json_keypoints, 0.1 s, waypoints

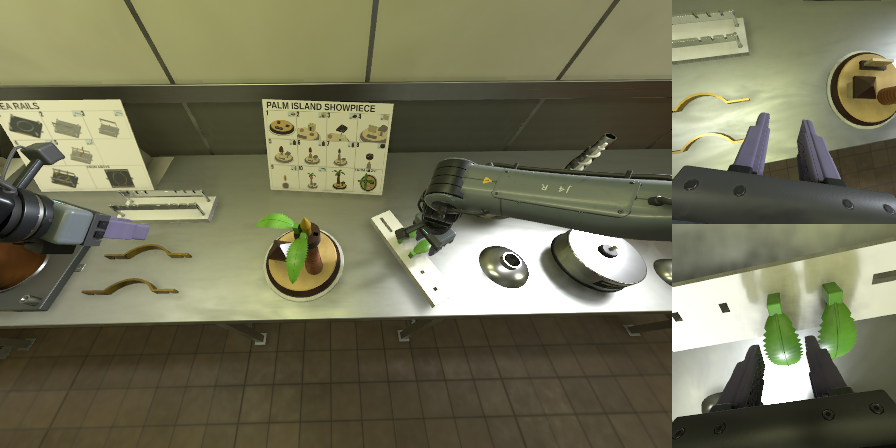R 542 -272 68, 9 -19 -98, 90 43 0, 45. L 467 377 284, 43 -15 -89, -32 -95 0, 32. Base. Camera 231 -2 635, 56 -1 -83, -2 -100 0
{"right": {"points": [531.6, -249.0, 184.9, 513.0, -285.8, 67.6, 572.0, -257.4, 67.6]}, "left": {"points": [415.4, 394.5, 390.6, 458.5, 352.2, 283.6, 475.5, 401.6, 283.7]}, "base": [0.0, 0.0, 0.000]}

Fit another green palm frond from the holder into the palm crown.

{"right": {"points": [532.5, -251.1, 175.9, 514.0, -287.9, 58.6, 572.9, -259.4, 58.6]}, "left": {"points": [415.5, 394.5, 391.2, 458.5, 352.4, 284.1, 475.7, 401.7, 284.4]}, "base": [0.0, 1.0, 0.000]}
